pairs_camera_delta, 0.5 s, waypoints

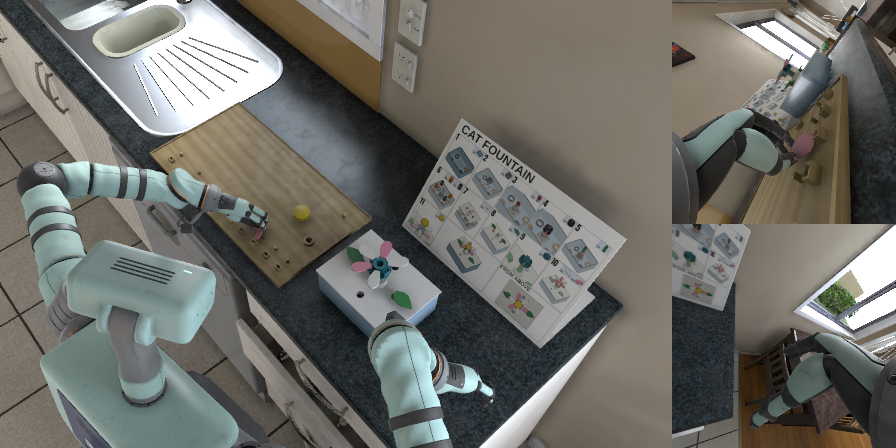R 181 268 1026, 0 59 80, 100 3 -2, 81, tips 13 -10 103, 18 89 104, 3 90 105. L -179 2 1535, 56 46 69, -80 11 58, 4, tips 12 -32 103, 20 -51 105, 5 -47 103. Base. Camera 1269, 0 -59 -80

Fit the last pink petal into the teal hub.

R: position x=+0 y=+0 z=+0 rotation rx=+0.1 ry=+0.0 rz=+0.0 | L: position x=+2 y=-6 z=-6 rotation rx=+0.1 ry=+0.0 rz=+0.0 grip=-4 thumb thumb_x=+2 thumb_y=-8 thumb_z=-3 index index_x=-1 index_y=+5 index_z=-1 middle middle_x=+0 middle_y=+2 middle_z=+0 | base forward=+0 left=+0 turn_left=+0.0
